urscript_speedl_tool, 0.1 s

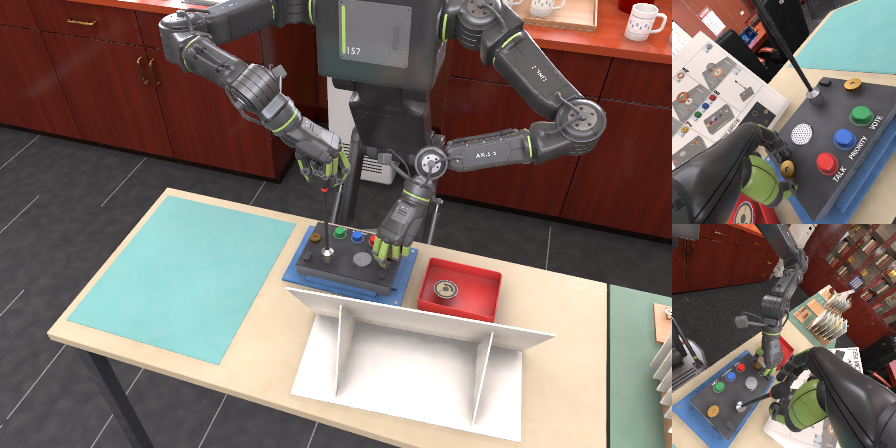R -42 707 865, 0 100 0, 99 0 -11, 30, tips 16 24 124, 24 69 125, 6 69 125, -10 40 66, -21 39 59. L 99 928 865, 0 100 0, 63 0 78, 30, tips 15 -25 124, 24 -70 125, 6 -69 125, -10 -40 65, -22 -39 59. Base. Camera 1789, -1 69 72, 100 2 0

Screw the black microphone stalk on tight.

speedl(in_tool([0.001, 0.007, 0.004, -0.04, 0.01, -2.18]), a=5) # right
rq_move(176) # right
set_thumb([0.000, 0.000, 0.000]) # right
set_index([0.000, 0.000, 0.000]) # right
set_middle([0.000, 0.000, 0.000]) # right
set_ring([0.000, 0.000, 0.000]) # right
set_little([0.000, 0.000, 0.000]) # right
speedl(in_tool([0.000, 0.000, 0.000, 0.00, 0.00, 0.00]), a=5) # left
rq_move(163) # left
set_thumb([0.000, 0.000, 0.000]) # left
set_index([0.000, 0.000, 0.000]) # left
set_middle([0.000, 0.000, 0.000]) # left
set_ring([0.000, 0.000, 0.000]) # left
set_little([0.000, 0.000, 0.000]) # left
set_base([0.000, 0.000, 0.00])
